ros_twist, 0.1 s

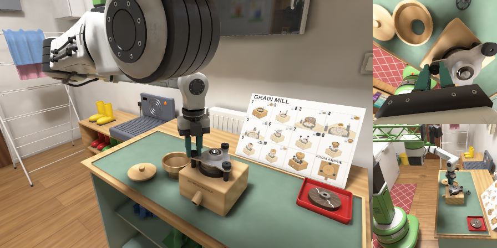R 631 156 168, 0 0 -100, 74 -67 0, 24. Camera 149 -194 516, 73 57 -38, 61 -79 -3

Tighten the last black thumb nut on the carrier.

twist: {linear: {x: 0.000, y: 0.000, z: 0.000}, angular: {x: 0.00, y: 0.00, z: 0.00}}
gripper: {position: 0.040}
